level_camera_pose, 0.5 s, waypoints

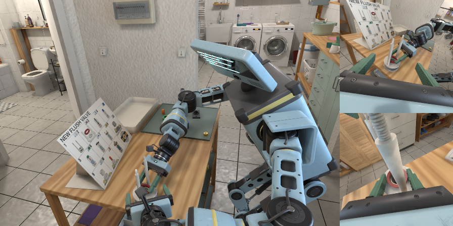R -140 688 672, -50 49 -71, -81 1 59, 55. L -107 573 531, -23 29 93, 97 -1 25, 110. Base. Camera 1553, -3 47 88, 100 6 0
R465672418450549429419501559055 L473643383477529593597499525110 B500500500

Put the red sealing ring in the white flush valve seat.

R465674418450549429419501559052
